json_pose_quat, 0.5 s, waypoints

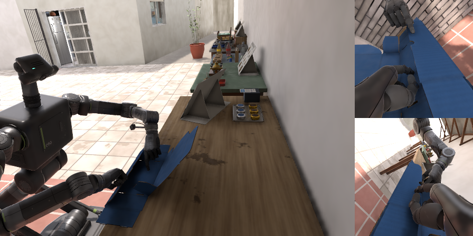R 491 -136 33, 38 29 -88, -9 96 28, 0, tips 32 77 95, 25 113 120, 6 40 64, -10 37 58, -22 37 55. L 548 92 6, 18 -7 -98, -10 99 -9, 0, tips 33 -78 94, 28 -112 121, 5 -40 64, -10 -38 59, -22 -38 54. Base. Camera 910 -784 664, -22 88 -42, 97 21 -8
{"right": {"position": [0.491, -0.136, 0.033], "rotation": [0.199, -0.014, 0.968, 0.149], "gripper": 0.000, "thumb": [0.032, 0.077, 0.095], "index": [0.025, 0.113, 0.120], "middle": [0.006, 0.040, 0.064], "ring": [-0.010, 0.037, 0.058], "little": [-0.022, 0.037, 0.055]}, "left": {"position": [0.548, 0.092, 0.006], "rotation": [0.090, -0.054, 0.994, -0.041], "gripper": 0.000, "thumb": [0.033, -0.078, 0.094], "index": [0.028, -0.112, 0.121], "middle": [0.005, -0.040, 0.064], "ring": [-0.010, -0.038, 0.059], "little": [-0.022, -0.038, 0.054]}, "base": [0.000, 0.000, 0.000]}

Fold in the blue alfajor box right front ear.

{"right": {"position": [0.456, -0.145, 0.047], "rotation": [0.201, -0.011, 0.969, 0.144], "thumb": [0.033, 0.077, 0.095], "index": [0.026, 0.105, 0.123], "middle": [0.006, 0.040, 0.065]}, "left": {"position": [0.545, 0.096, -0.007], "rotation": [0.087, -0.045, 0.995, -0.014], "index": [0.032, -0.089, 0.126], "little": [-0.022, -0.037, 0.055]}}
